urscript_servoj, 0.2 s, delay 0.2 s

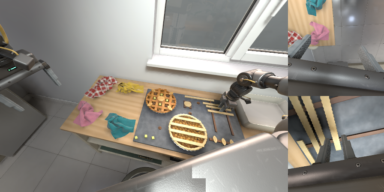R joints 73 75 -103 72 -60 5 28, 386 -669 81, 0 0 -100, -87 48 0, 26. L joints 142 32 -119 119 -71 38 -143, 438 239 469, 1 0 -100, -70 71 0, 110. Torso joints 820. Base. Head -16 50. Camera 125 -22 732, 62 -18 -77, -28 -96 0
servoj([1.2666, 1.3163, -1.8060, 1.2649, -1.0412, 0.0828, 0.4854]) # right
rq_move(195) # right
servoj([2.4758, 0.5647, -2.0696, 2.0781, -1.2383, 0.6573, -2.4973]) # left
rq_move(0) # left
set_torso([0.820])
set_base([0.000, 0.000, 0.0000])
set_head([-0.2794, 0.8727])

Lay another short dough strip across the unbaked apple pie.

servoj([1.2572, 1.3076, -1.8083, 1.2525, -1.0290, 0.0829, 0.4841]) # right
set_base([0.000, 0.000, 0.0001])
set_head([-0.2808, 0.8708])
